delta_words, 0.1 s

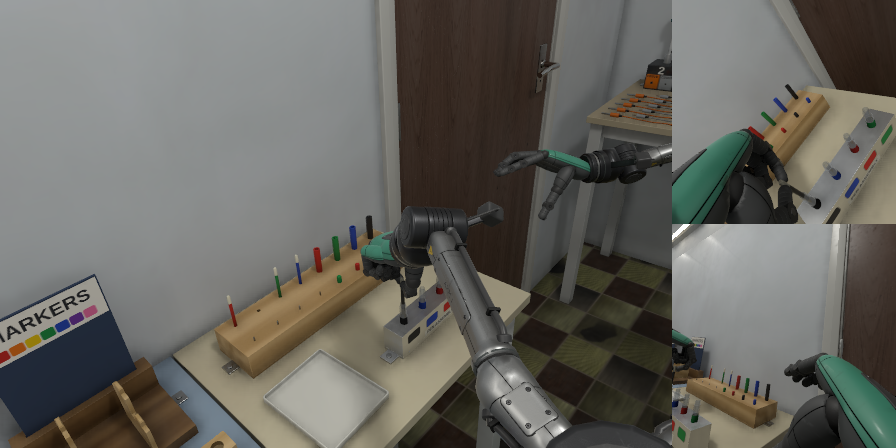R 327 469 855, -78 53 -34, -62 -70 35, 96, tips 15 -12 123, 21 106 124, 4 106 125, -13 107 122, -28 104 102. L 55 489 612, -3 99 10, 38 11 -92, 0, tips 18 -36 106, 19 -54 108, 6 -43 72, -10 -40 64, -21 -40 57. Base. Camera 610, -5 51 86, 100 10 0

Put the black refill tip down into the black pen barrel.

R right 0t500500500i500500500r500500500 L down 13t500499500i500501500m500500500r500500501l500500500 B500500500
